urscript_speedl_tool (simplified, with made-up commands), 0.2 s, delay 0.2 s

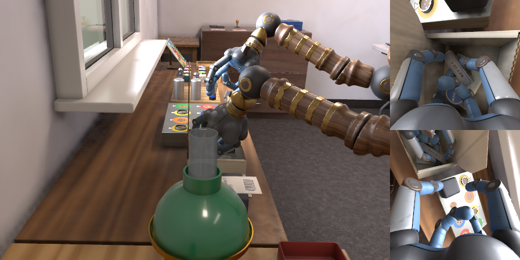R 89 333 1167, -56 76 -33, -50 0 86, 92, tips 0 -52 179, 47 0 179, -3 59 180, 26 0 113. L 42 458 985, -39 85 37, 69 0 72, 22, tips 0 27 181, 47 0 179, -1 -15 181, 26 0 113. Base. Camera 494, 1 37 93, 100 -2 0

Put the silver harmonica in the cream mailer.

right: speedl(in_tool([0.000, 0.000, 0.000, 0.00, 0.00, 0.00]), a=5)
right: rq_move(136)
right: set_thumb([0.000, 0.000, 0.000])
right: set_index([0.000, 0.000, 0.000])
right: set_middle([0.000, 0.000, 0.000])
right: set_ring([0.000, 0.000, 0.000])
left: speedl(in_tool([0.000, 0.000, 0.000, 0.00, 0.00, 0.00]), a=5)
left: rq_move(190)
left: set_thumb([0.000, 0.041, -0.006])
left: set_index([0.000, 0.000, 0.000])
left: set_middle([-0.008, -0.019, -0.003])
left: set_ring([0.000, 0.000, 0.000])
set_base([0.000, 0.000, 0.00])
